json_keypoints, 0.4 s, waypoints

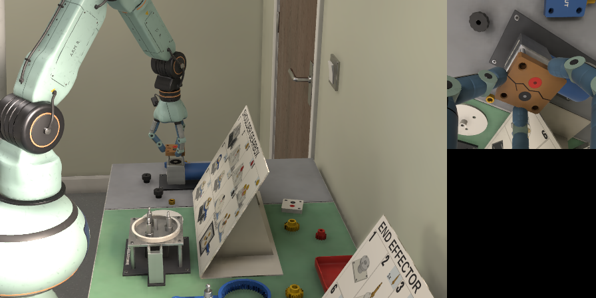R 392 213 114, 1 0 -100, 95 -32 1, 50, tips 0 -25 145, 35 18 147, -31 16 147. Base. Camera -162 -1460 878, 36 84 -40, 92 -39 0
{"arm": {"points": [391.0, 213.0, 234.5, 358.5, 224.5, 114.3, 425.2, 201.9, 114.7], "thumb": [0.0, -24.8, 145.3], "index": [35.1, 17.8, 146.6], "middle": [-31.5, 16.4, 146.7]}, "base": [0.0, 0.0, 0.000]}

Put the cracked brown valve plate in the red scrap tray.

{"arm": {"points": [399.6, 173.3, 299.7, 380.9, 187.0, 178.7, 432.3, 165.4, 181.2], "thumb": [0.0, -17.2, 142.8], "index": [16.9, 10.4, 141.8], "middle": [-13.6, 10.1, 141.6]}, "base": [-0.1, 0.2, 0.000]}
